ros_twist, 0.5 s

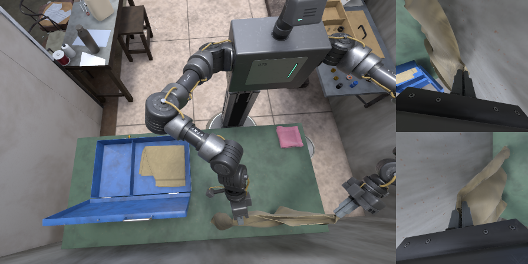R 700 -208 559, 67 15 -72, -73 -1 -68, 3. L 696 135 571, 56 -57 -60, 73 -1 68, 2. Base. Camera 637 -332 1333, -34 -1 -94, 6 100 -3

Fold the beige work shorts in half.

right_twist: {linear: {x: 0.052, y: -0.002, z: 0.001}, angular: {x: 0.00, y: -0.06, z: 0.00}}
right_gripper: {position: 0.000}
left_twist: {linear: {x: 0.052, y: -0.005, z: 0.001}, angular: {x: 0.00, y: -0.06, z: 0.00}}
left_gripper: {position: 0.000}
cmd_vel: {linear: {x: 0.000, y: 0.000}, angular: {z: 0.000}}
